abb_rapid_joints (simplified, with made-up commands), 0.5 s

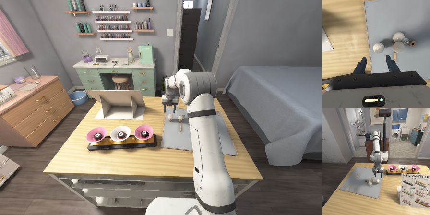R joints -11 40 81 0 60 14, 672 114 945, 0 0 -100, -6 -100 0, 57. Torso joints 471. Base. Camera 10 153 1514, 78 2 -63, 3 -100 0
MoveAbsJ [-10.6,39.9,80.8,0.0,59.5,14.2], v10, fine, tool0;
g_MoveTo 57.0;
Set_torso [471.3];
Set_base [0.0,0.0,0.0];

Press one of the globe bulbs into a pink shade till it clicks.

MoveAbsJ [-9.3,42.1,78.3,-0.1,59.8,4.3], v50, fine, tool0;
